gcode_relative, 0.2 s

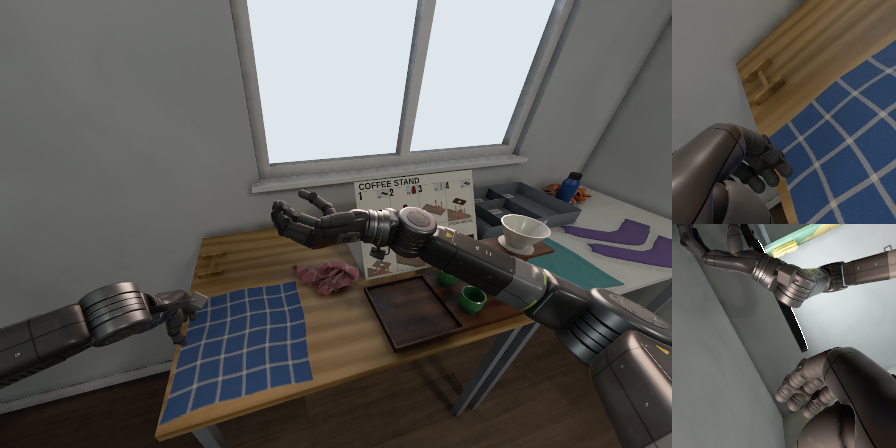R 535 6 1128, 65 66 37, -62 75 -24, 46, tips 15 16 124, 21 77 125, 4 77 126, -12 78 122, -28 80 109. L 510 266 842, 0 0 -100, -99 -11 0, 46, tips 15 -17 124, 21 -78 125, 4 -77 125, -12 -78 122, -27 -80 109. Base. Camera 126 -13 1353, 82 -13 -55, -14 -99 1

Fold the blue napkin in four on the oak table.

T1 G91 G1 X19.5 Y15.1 Z-20.5 A7.5 B23.9 C-0.3 S45.6
T2 G91 G1 X0.0 Y0.0 Z0.0 A0.0 B0.0 C0.0 S46.1
